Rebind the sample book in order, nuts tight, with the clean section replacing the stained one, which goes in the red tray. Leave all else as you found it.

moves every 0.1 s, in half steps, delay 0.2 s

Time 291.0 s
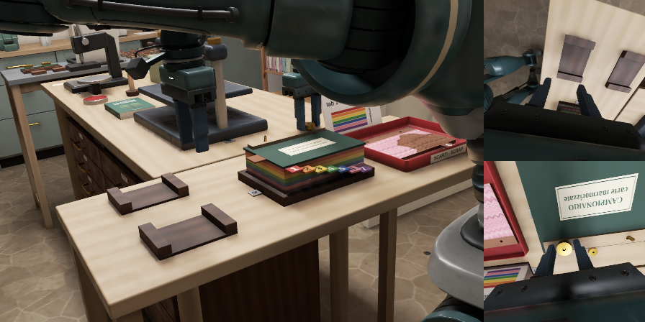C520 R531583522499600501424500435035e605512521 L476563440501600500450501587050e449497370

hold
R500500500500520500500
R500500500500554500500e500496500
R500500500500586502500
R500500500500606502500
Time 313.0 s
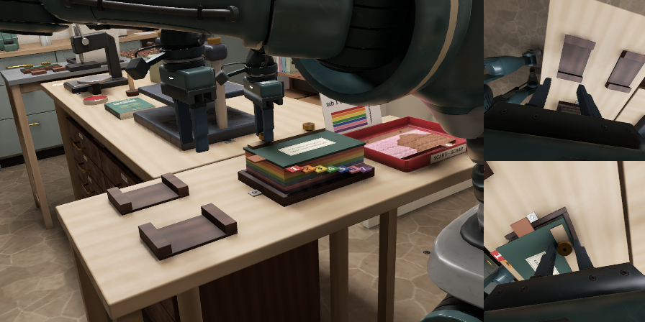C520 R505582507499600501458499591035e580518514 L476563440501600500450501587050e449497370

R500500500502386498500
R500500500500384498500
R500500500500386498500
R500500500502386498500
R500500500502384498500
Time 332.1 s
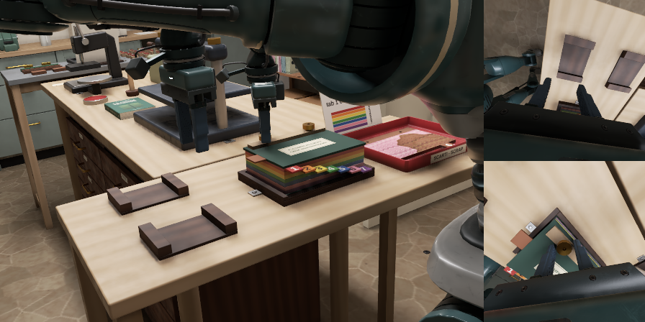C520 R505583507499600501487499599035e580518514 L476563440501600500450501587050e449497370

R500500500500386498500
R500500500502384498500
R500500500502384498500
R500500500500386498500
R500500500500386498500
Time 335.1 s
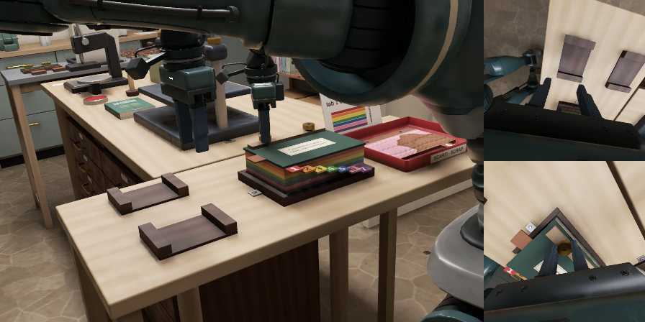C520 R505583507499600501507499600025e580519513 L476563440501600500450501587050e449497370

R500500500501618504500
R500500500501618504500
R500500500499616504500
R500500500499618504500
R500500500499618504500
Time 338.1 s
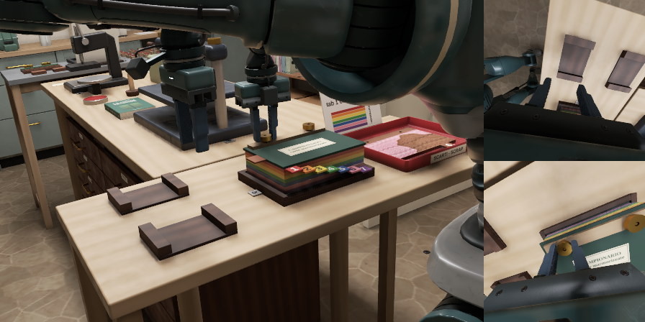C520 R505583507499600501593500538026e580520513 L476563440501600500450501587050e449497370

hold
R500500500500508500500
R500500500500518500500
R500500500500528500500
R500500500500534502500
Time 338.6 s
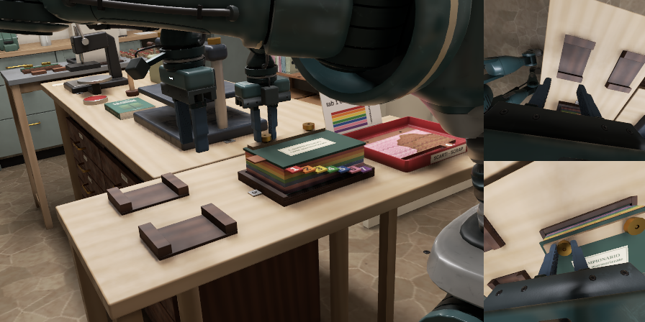C520 R505583507499600501592501538025e580520513 L476563440501600500450501587050e449497370

R500500500500490500500
hold
hold
hold
hold
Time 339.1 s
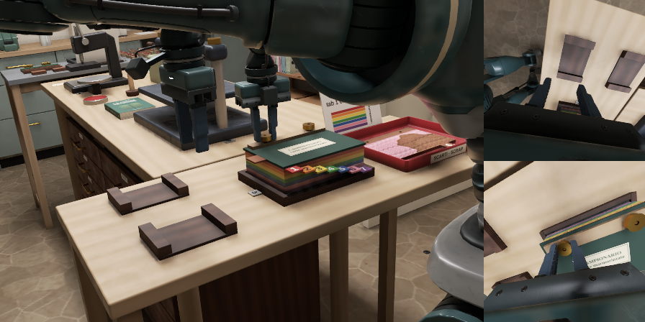C520 R505583507499600501594500535025e580520513 L476563440501600500450501587050e449497370

R500500500500498500525
hold
hold
hold
hold
hold
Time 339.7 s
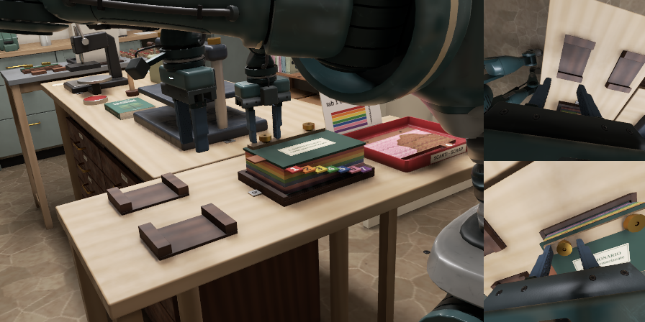C520 R505583507499600501593500536050e580520513 L476563440501600500450501587050e449497370

R500494500
R500480500
R504456499
R512430500
R530422500
R559432500
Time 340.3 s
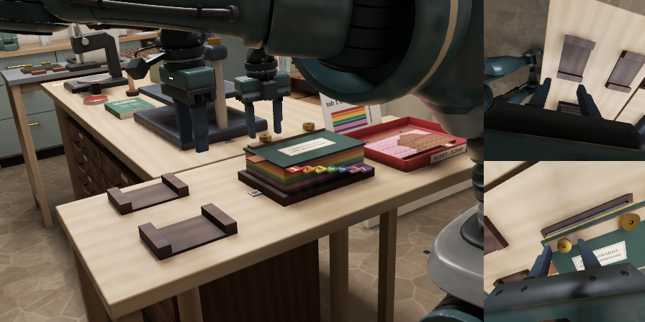C520 R506579507499600501593500536050e581518514 L476563440501600500450501587050e449497370

R584452496
R598472496
R602484496
R605490497
R607490497
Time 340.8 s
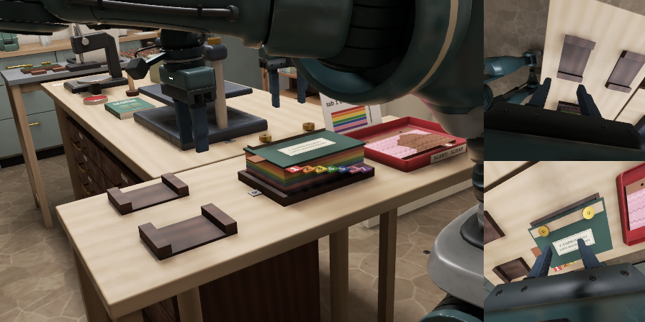C520 R522563506499600502593501536050e596511520 L476563440501600500450501587050e449497370

R604490495
R604490495
R604490495
R602490496
R600490496
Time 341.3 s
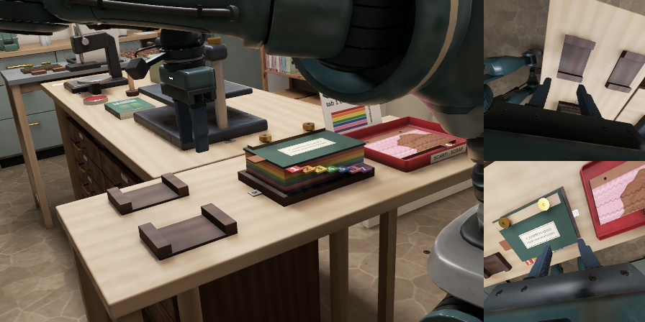C520 R549560505499600502593501536050e623510521 L476563440501600500450501587050e449497370

R589490498
R563494499
R534498499
R514500498
hold
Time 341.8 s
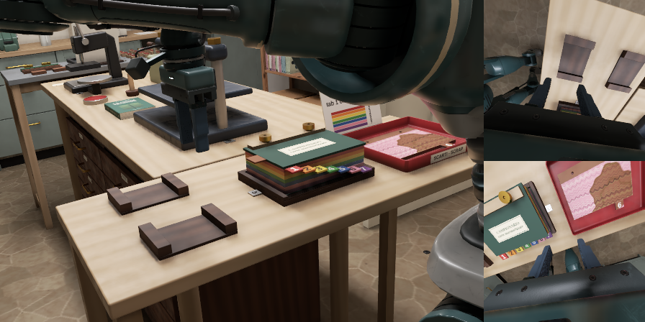C520 R572558505498600502593501536050e647510514 L476563440501600500450501587050e449497370

R500500500
hold
hold
hold
hold
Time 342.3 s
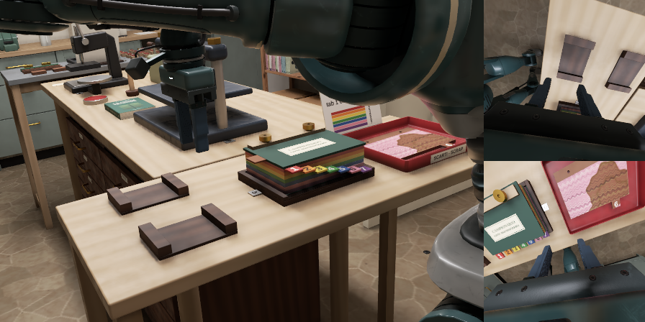C520 R574558505499600501593500536050e649510513 L476563440501600500450501587050e449497370

hold
hold
hold
hold
hold
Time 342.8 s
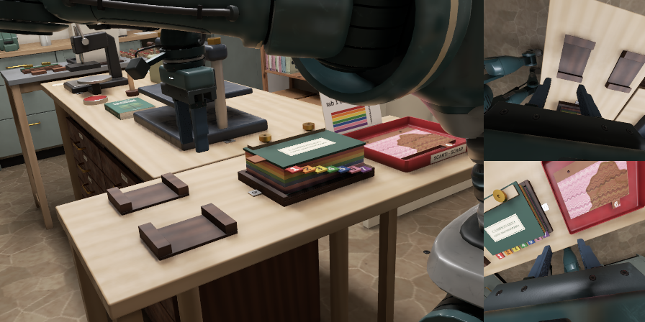C520 R574558505499600501593500536050e649510513 L476563440501600500450501587050e449497370

done
